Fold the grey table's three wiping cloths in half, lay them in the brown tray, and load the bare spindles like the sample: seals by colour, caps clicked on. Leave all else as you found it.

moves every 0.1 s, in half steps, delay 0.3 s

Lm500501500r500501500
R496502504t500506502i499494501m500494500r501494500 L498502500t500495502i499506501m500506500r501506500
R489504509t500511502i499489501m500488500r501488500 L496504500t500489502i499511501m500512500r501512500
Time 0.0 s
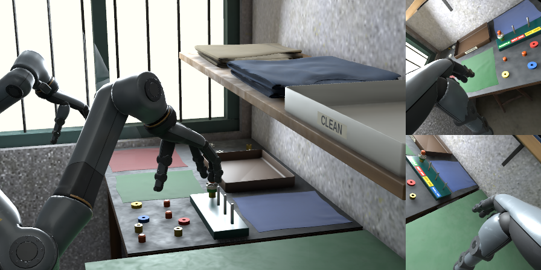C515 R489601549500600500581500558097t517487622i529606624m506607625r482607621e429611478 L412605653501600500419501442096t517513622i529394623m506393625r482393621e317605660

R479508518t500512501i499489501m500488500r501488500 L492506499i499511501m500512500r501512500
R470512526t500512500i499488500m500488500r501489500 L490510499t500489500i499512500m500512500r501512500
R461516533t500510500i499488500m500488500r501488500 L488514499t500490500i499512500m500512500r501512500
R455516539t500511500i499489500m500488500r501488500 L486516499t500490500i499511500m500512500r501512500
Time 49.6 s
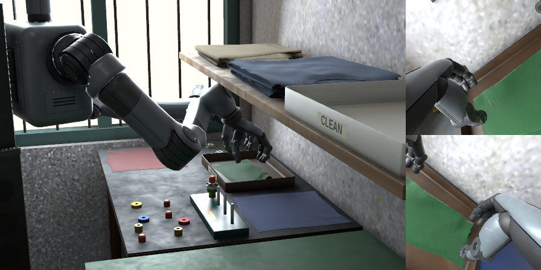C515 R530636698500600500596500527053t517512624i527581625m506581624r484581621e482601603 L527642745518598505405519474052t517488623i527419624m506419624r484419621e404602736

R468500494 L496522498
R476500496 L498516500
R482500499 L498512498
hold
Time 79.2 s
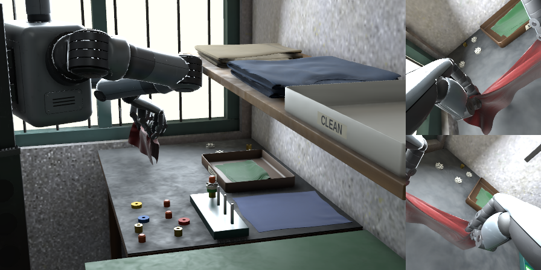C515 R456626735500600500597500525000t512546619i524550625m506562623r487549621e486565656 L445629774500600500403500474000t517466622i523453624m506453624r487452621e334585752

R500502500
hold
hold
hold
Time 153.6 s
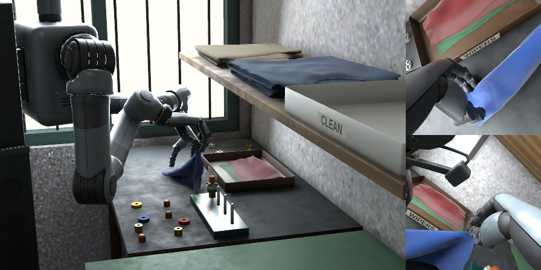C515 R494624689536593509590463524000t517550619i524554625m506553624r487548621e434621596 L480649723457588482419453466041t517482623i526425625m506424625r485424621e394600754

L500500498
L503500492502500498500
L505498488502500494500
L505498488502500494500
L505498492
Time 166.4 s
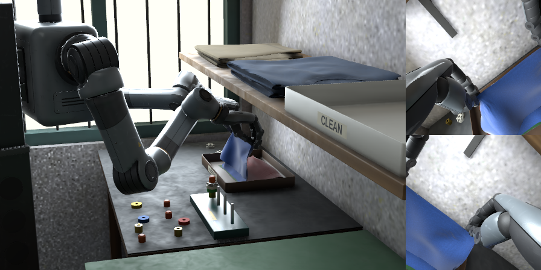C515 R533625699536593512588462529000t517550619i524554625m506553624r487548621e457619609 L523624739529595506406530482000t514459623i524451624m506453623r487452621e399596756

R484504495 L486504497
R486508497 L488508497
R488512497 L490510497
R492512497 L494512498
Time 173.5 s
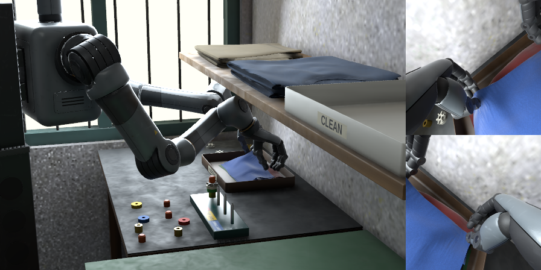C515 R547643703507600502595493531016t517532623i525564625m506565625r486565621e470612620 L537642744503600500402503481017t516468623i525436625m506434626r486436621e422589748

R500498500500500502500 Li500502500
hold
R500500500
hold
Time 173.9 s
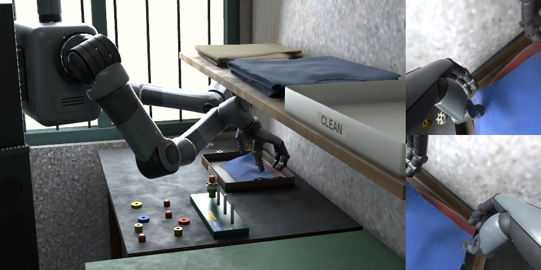C515 R547643703506600502595494531031t517523624i526569625m506570625r485570621e470612621 L537642744502600500402502481031t517477624i526430625m506430625r485431621e422589748

R500500500
hold
R504498500 L502500502
R506498500 L506498502
R510498503 L510496503
R514496503 L512496503
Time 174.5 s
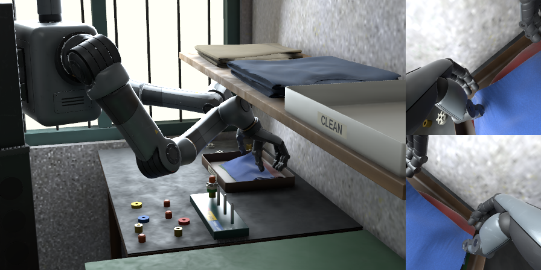C515 R547643703505600502595495531031t517523624i526569625m506570625r485570621e470612621 L537642744502600500402502481030t517476624i526431625m506430625r485431621e422589748

R516494503 L514496505
R516492503 L514494505
R514488503 L510488503
R510484501 L506486502
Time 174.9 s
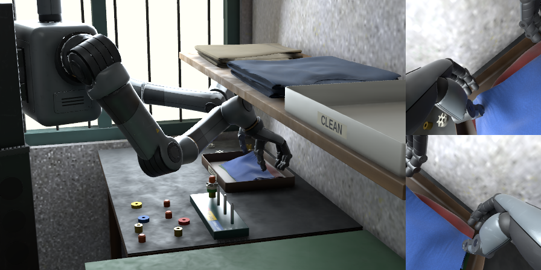C515 R549643703505600502595495531031t517523624i526569625m506570625r485570621e472611622 L539642744502600500402502481030t517476624i526431625m506430625r485431621e424588747

R504482500 L504484502
R500480500 L502482500
R500482500 L500482500
R500484500 L500486500
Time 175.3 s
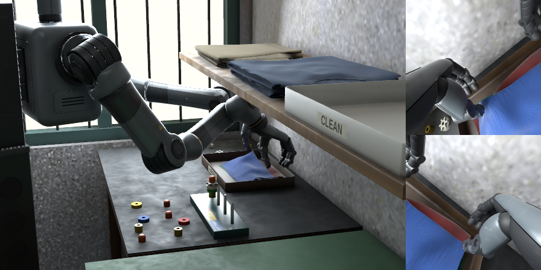C515 R553640704505600502595495531031t517523624i526569625m506570625r485570621e474610623 L541639745502600500402502481030t517476624i526431625m506430625r485431621e426586746

R500486500 L500490500
R500490500 L500492500
hold
hold
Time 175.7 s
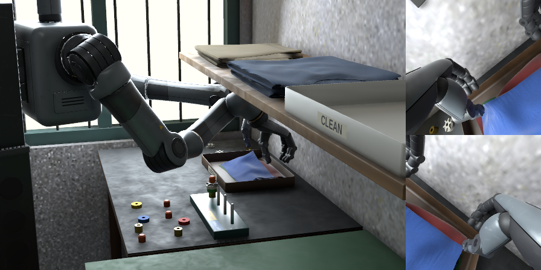C515 R553637704505600501595495531031t517523624i526569625m506570625r485570621e474609624 L541636745502600500402502481030t517476624i526431625m506430625r485431621e426585747

hold
R492498497t500496500i500505500m500504500r500504500 L498500498t500495500i500505500m500505500r501506500
R486496495t500490500i501510500m500510500r499510500 L496500498
R477496492500502502500t500490500i501511500m500510500r499510500 L494502498t500495500i500505500m500505500r501506500
R471494492 L492502495t500496500i500505500m500505500r500504500
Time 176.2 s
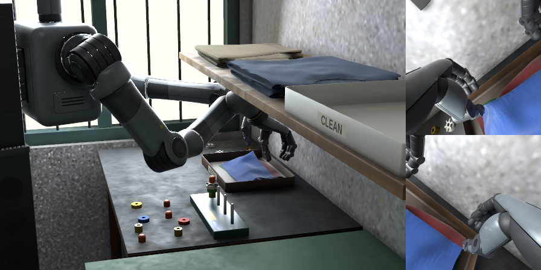C515 R553636704505600502595495531031t517523624i526569625m506570625r485570621e475609624 L541635745502600500402502481030t517476624i526431625m506430625r485431621e426585747

R463492489498502502500r500503500 L490502495500498500500t500496499i500503499m500501499
R459490489498502502500e492508479 L490502495t502481494i499511497m500506498
R457492489500504504500e494506477 L490502495502498500500t500497500i500502500m500501500
R459492487e489508481 L490504495t501485495i499508498m500505499
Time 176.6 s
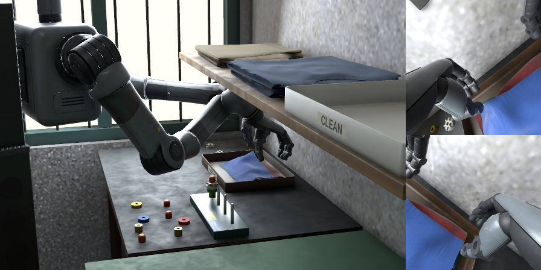C515 R548635702504600502595495530050t517514624i527580625m506580625r484580621e472611622 L540636745502600500402502481018t517471624i525436625m506436625r486437621e425585748

R457492487498502504500e489508481 L490504493500498502500t499508503i500495502m500499501
R459492487498502504500e491508483 L490502495
R463492489e487508489 L490502495500498500500
R467494491500502502500e487508493 L492502495i500498500
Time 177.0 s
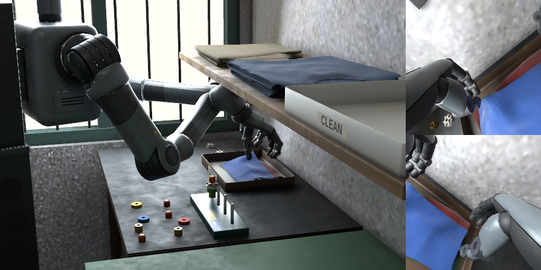C515 R539633700503600501596497528052t517513624i527581625m506581625r484581621e470613618 L538636744502600501402502479003t518461622i524443624m506439624r486439621e423587748

R474496494 L494502496
R482496495500502502500 L496502498
hold
hold
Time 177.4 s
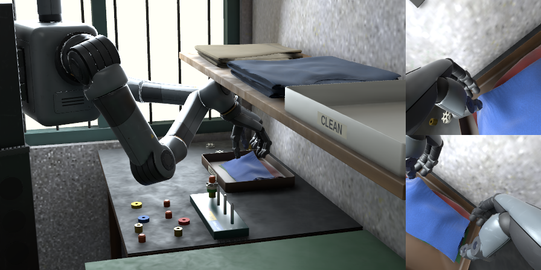C515 R530631697501600500596499526052t517513624i527581625m506581625r484581621e466615614 L536637743501600501402501478012t517467624i525439625m506439624r486439621e422588749

L500498500
hold
hold
hold
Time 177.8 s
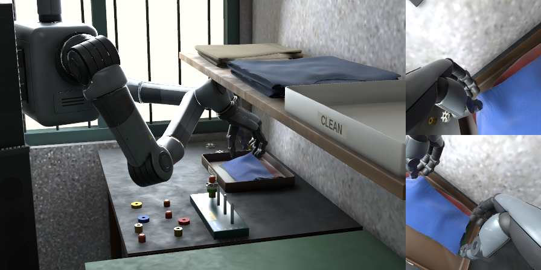C515 R528631697500600500597500526052t517513624i527581625m506581625r484581621e466615614 L536637742501600501402501478012t517467624i525439625m506439624r486439621e422588749

L500500500
L500502502
L498506502
L498510502
L498510504
L500510504
L500512506
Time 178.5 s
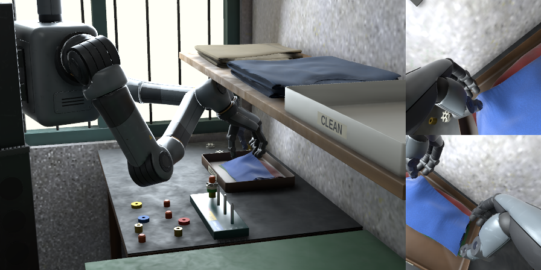C515 R528631697500600500597500526052t517513624i527581625m506581625r484581621e466615614 L536638743501600501402501478012t517467624i525439625m506439624r486439621e421588749

L498512504
L498510504
L500510504
L500510504500498498500
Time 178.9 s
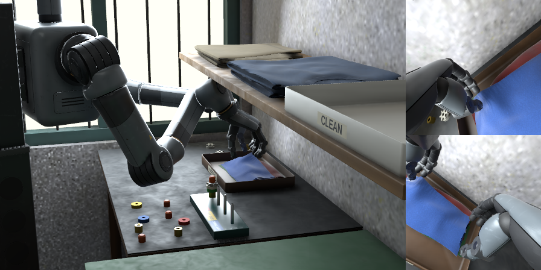C515 R528631697500600500597500526052t517513624i527581625m506581625r484581621e466615614 L536640744501600501402501478012t517467624i525439625m506439624r486439621e421589749

L498512504
L498512504
L500510504e502496502
L500510502
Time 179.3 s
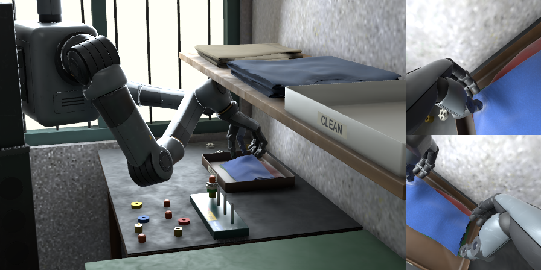C515 R528631697500600500597500526052t517513624i527581625m506581625r484581621e466615614 L536642745502600501403502477012t517467624i525439625m506439624r486439621e421590748

L498510504
L498510504
L500506504
L500504502
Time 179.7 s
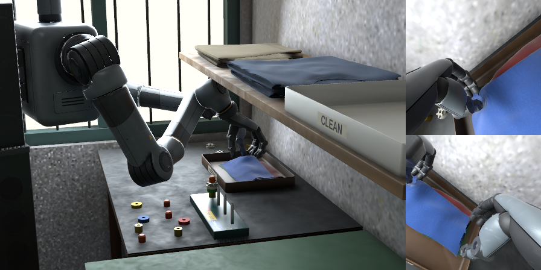C515 R528631697500600500597500526052t517513624i527581625m506581625r484581621e466615614 L535645745502600501403502477012t517467624i525439625m506439624r486439621e420590748

hold
hold
hold
R496498498 L498492500t500506500i501494500m500494500r499494500
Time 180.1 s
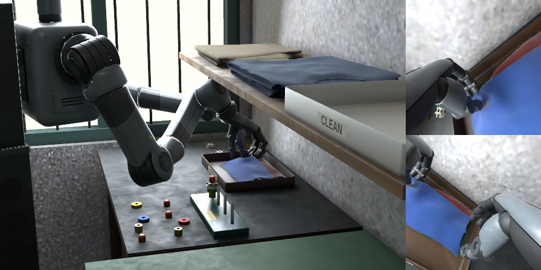C515 R528631697500600500597500526052t517513624i527581625m506581625r484581621e466615614 L535646746502600501403502477012t517467624i525439625m506439624r486439621e421590748

R490498497500498500500 L496480502t500512500i501489500m500489500r499489500
R484498495500496500500 L494468506r499489500
R481496492500496500500 L492460505
R475494490500494500500 L481460507
R469496486498492500500 L469464510500498500500m500499500
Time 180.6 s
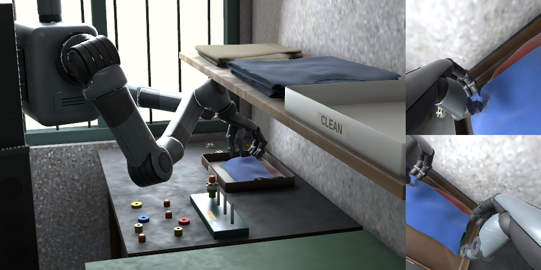C515 R527631696500600500596500526052t517513624i527581625m506581625r484581621e465615614 L535645746502600501403502477022t517472624i525434625m506434624r486434621e420590749

R465496481498492500500 L453476510498494500500
R462496479500490500500 L443488510500492498500
R462496479500490500500 L439494511500492498500
R462496479500490500500 L439494511500492498500
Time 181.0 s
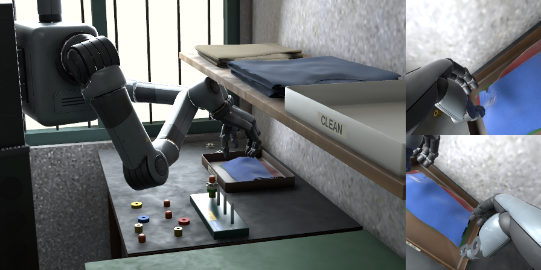C515 R521630694500600499595500532052t517513624i527581625m506581625r484581621e462617609 L530636748502600501403503476035t517479624i526428625m506428624r485427621e413589755

R464496479500490500500 L439494511500492498500
R464498479500490502500 L439496511500492500500e442502520
R468498477500490502500 L439496513500492500500e442498520
R472498476500492500500 L439496515500492500500
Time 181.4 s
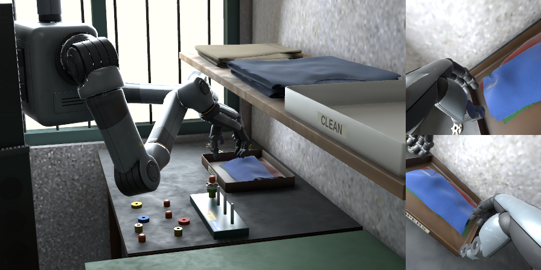C515 R514629690501600500593500538052t517513624i527581625m506581625r484581621e458618604 L518634750504600501405504471036t517479624i526428625m506427624r485427621e403592758

R476498472500492500500 L440498517500492500500
R480498472500490500500 L440498517500494500500
R480498472500490500500 L440498517500494502500
R480498472498490500500e489492461 L440498517500492502500
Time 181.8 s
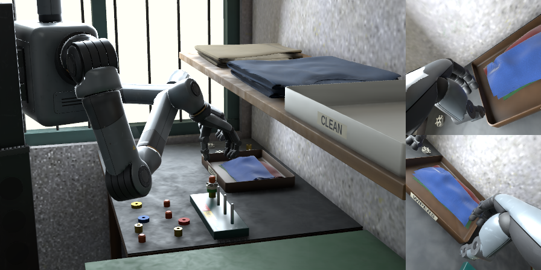C515 R507629685500600500590500544052t517513624i527581625m506581625r484581621e454619598 L505633753505600501407505465036t517479624i526428625m506427624r485427621e390592762

R480500472498490500500 L440496519500492500500
R482500473500490500500 L442498518500494500500
R484498475500492500500 L447498516500494502500
R486498479500494500500 L455498515500496502500
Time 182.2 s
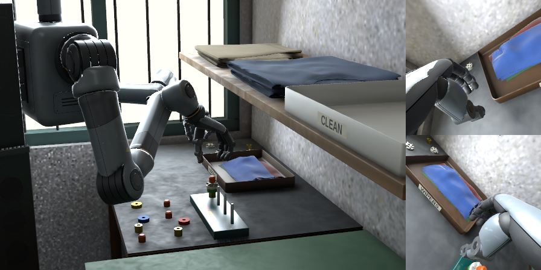C515 R502628679500600500586500551052t517513624i527581625m506581625r484581621e450618590 L492633757505600502409505460036t517479624i526428625m506427624r485427621e378591764

R487500483500494502500 L465500511500496500500
R491500489 L475500506
R496500496500498500500 L488500503
R500500498
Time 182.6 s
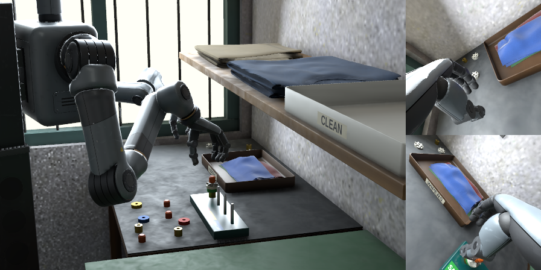C515 R498628673501600500583500556052t517513624i527581625m506581625r484581621e446616582 L479632761505600502410505456036t517479624i526428625m506427624r485427621e364587765

hold
hold
R500498500 L500498500
R500490500e502492500 L500490500e502486504
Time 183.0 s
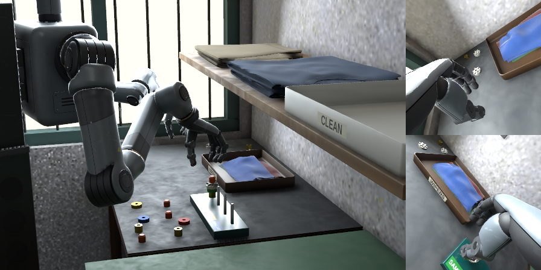C515 R497628672500600500582500558052t517513624i527581625m506581625r484581621e445615581 L477632762505600502411506455036t517479624i526428625m506427624r485427621e363587765

R500476500e502476500 L500476500e502472504
R500462500e502462500 L500462500e502462502
R500450500e504458502 L500450500e502456502
R500448500e504458504 L500448500e502454502
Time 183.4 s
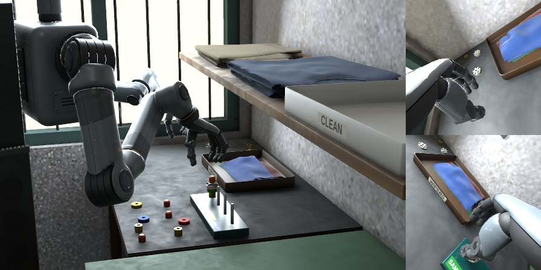C515 R498627672500600500582500558052t517513624i527581625m506581625r484581621e446613581 L477631762505600502411506455036t517479624i526428625m506427624r485427621e363584765

R500454500e502458502 L500452500e502456502
R500458500e500458500 L500458500e500458500
R500458500e500458500 L500458500e500460500
R500460500e498458500 L500460500e500460500
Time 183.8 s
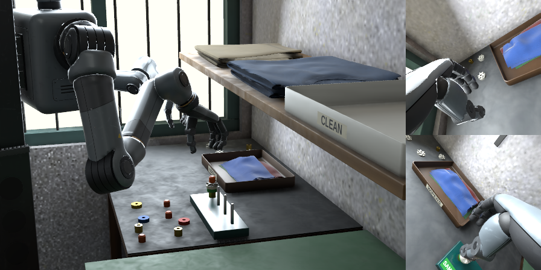C515 R498618672500600500582500558052t517513624i527581625m506581625r484581621e446607581 L477622762505600502411505455036t517479624i526428625m506427624r485427621e363577766

R500466500e496458498 L500466500e500462498
R500480500e494464494 L500480500e500470496
hold
hold
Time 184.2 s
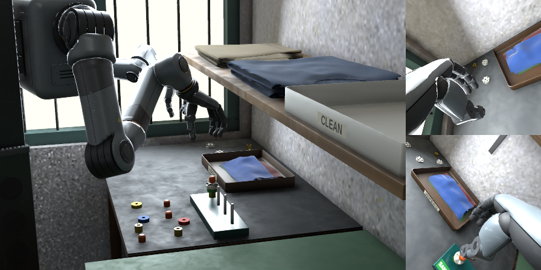C515 R498607672500600500582500558052t517513624i527581625m506581625r484581621e446595581 L477611762505600502411505455036t517479624i526428625m506427624r485427621e363565766

hold
hold
hold
R499504492
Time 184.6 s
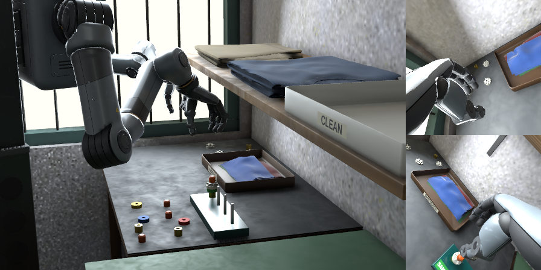C515 R498606672500600500582500558052t517513624i527581625m506581625r484581621e446593581 L477610762505600502411505455036t517479624i526428625m506427624r485427621e363564765

R499512484
R502520474500502500500
R503526466
R503534458500502500500
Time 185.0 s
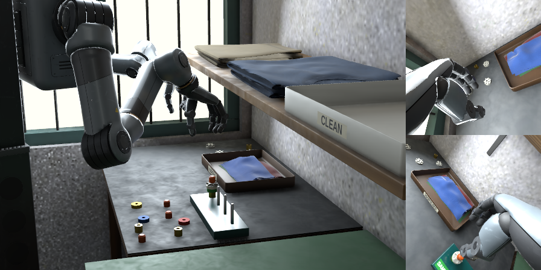C515 R498607670500600500582500558052t517513624i527581625m506581625r484581621e444592579 L477610762505600502411505455036t517479624i526428625m506427624r485427621e363564765

R504538454
R504540452500502500500
R502540452500504500500
R500538452
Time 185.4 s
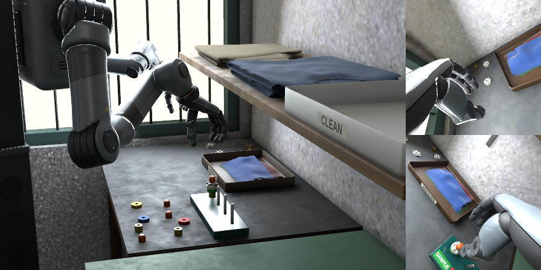C515 R498614662500600500583500556052t517513624i527581625m506581625r484581621e438589570 L477610762505600502411505455036t517479624i526428625m506427624r485427621e363564765

R500532450
R494526447498502498500
R488520443498504500500
R486516443500504500500
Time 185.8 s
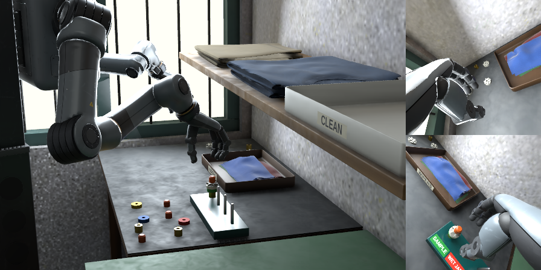C515 R499622653500600500584500555052t517513624i527581625m506581625r484581621e431585564 L477610762505600502411505455036t517479624i526428625m506427624r485427621e363564765

R486516443500504500500
R485516441500504500500
R485516441500504500500e460452471
R484516443
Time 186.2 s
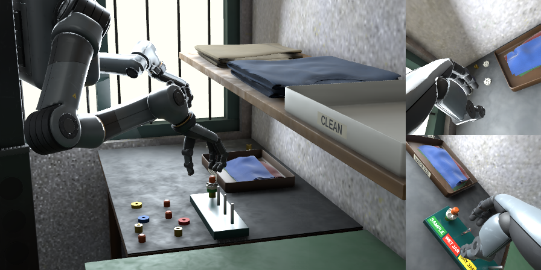C515 R496626639500600500585500553052t517513624i527581625m506581625r484581621e420575555 L477610762505600502411505455036t517479624i526428625m506427624r485427621e363564765

R482516444498502500500
R476518446
R472518448
R472518448
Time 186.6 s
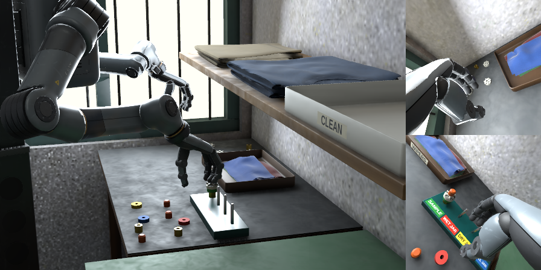C515 R493630628500600500586500551052t517513624i527581625m506581625r484581621e413567550 L477610762505600502411505455036t517479624i526428625m506427624r485427621e363564765

R472520450
R473520454
R477516460
R482510471
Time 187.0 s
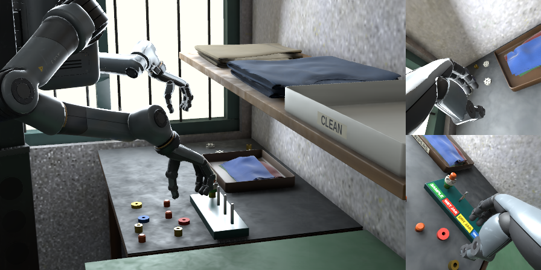C515 R487633616500600500586500550052t517513624i527581625m506581625r484581621e404557548 L477610762505600502411505455036t517479624i526428625m506427624r485427621e363564765

R488508479
R495504490
hold
R500500500
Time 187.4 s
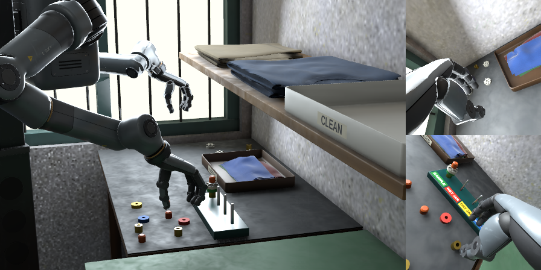C515 R483636609500600500586500550052t517513624i527581625m506581625r484581621e398550547 L477610762505600502411505455036t517479624i526428625m506427624r485427621e363564765

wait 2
Rt500497500i500504500m500502500r500499500
Rt500489501i501512501m500508501r501487496
Rt500481500i502518500m500517501r502469480
Rt500478498i502517499m500522500r503462457
Rt500484497i501512498m500518499r501474453
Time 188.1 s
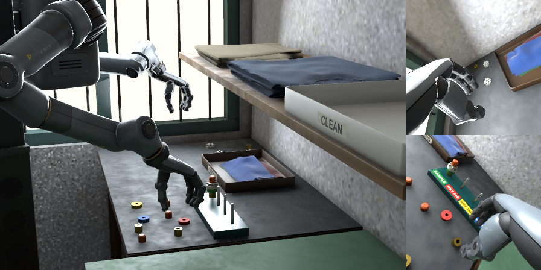C515 R482637608500600500587500550055t517512624i527583625m506582625r484580621e398549547 L477610762505600502411505455036t517479624i526428625m506427624r485427621e363564765

Ri501508498
Rm500504499
Rr500500495
Rt500502501i500498501m500498500r500500498
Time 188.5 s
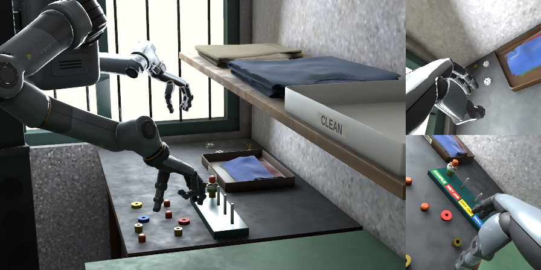C515 R482637608500600500587500550097t516488622i529605624m506606625r487540571e398549547 L477610762505600502411505455036t517479624i526428625m506427624r485427621e363564765

R500502500t500508502i499492501m500492500
R500506500t500511502i499489501m500488500
R498510498t500511501i499489500m500488500
R498512498t500512500i499488500m500488500
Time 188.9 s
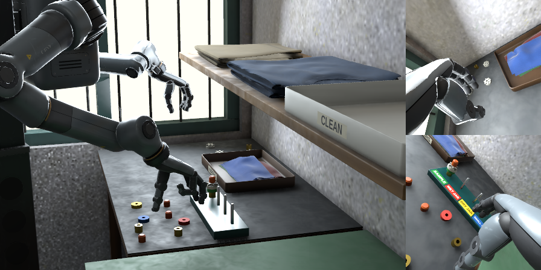C515 R482637608500600500587500550097t516490623i529603624m506604625r487540567e398549547 L477610762505600502411505455036t517479624i526428625m506427624r485427621e363564765

R496514498t500510500i499488500m500488500
R496516498t500511500i499487500m500488500
R496518496t500512500i499488500m500488500
R496518496t500511500i500495500m500495500
